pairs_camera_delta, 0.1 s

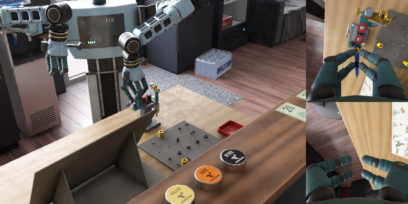R -343 -92 1239, -16 90 41, 40 44 -80, 18, tips 19 -17 109, 19 17 109, -19 17 109, -19 -17 109. L -68 -26 1380, 7 84 54, 83 26 -50, 7, tips 18 12 130, 19 -12 131, -19 -11 131, -19 12 131. Base. Camera 1639, -3 -87 -49

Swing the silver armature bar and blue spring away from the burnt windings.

R: position x=+0 y=+0 z=+0 thumb thumb_x=+0 thumb_y=+0 thumb_z=+0 index index_x=+0 index_y=+0 index_z=+0 middle middle_x=+0 middle_y=+0 middle_z=+0 ring ring_x=+0 ring_y=+0 ring_z=+0 | L: position x=+5 y=+2 z=-1 rotation rx=-4.1 ry=-14.7 rz=-6.4 grip=-7 thumb thumb_x=+0 thumb_y=-7 thumb_z=-3 index index_x=+0 index_y=+11 index_z=-4 middle middle_x=+0 middle_y=+14 middle_z=-6 ring ring_x=+0 ring_y=-14 ring_z=-6 | base forward=+0 left=+0 turn_left=+0.0
